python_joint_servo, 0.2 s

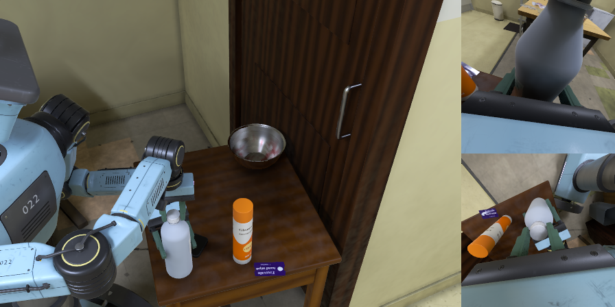R joints 89 -23 -87 73 -92 93 157, 308 212 920, 0 0 -100, -89 -47 0, 34. L joints -30 5 19 131 74 -65 117, 313 205 794, 66 -66 -35, -71 -71 0, 72. Torso joints 220. Camera 727 -443 1818, -28 69 -67, 93 37 -1
right.servo_j([1.553, -0.397, -1.522, 1.266, -1.600, 1.620, 2.749])
right.gripper.move(0.034)
left.servo_j([-0.516, 0.093, 0.337, 2.279, 1.287, -1.131, 2.038])
left.gripper.move(0.072)
torso.move(0.220)

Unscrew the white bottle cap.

right.servo_j([1.553, -0.398, -1.522, 1.261, -1.601, 1.620, 2.745])
right.gripper.move(0.000)
left.servo_j([-0.516, 0.093, 0.336, 2.280, 1.287, -1.133, 2.034])
left.gripper.move(0.066)
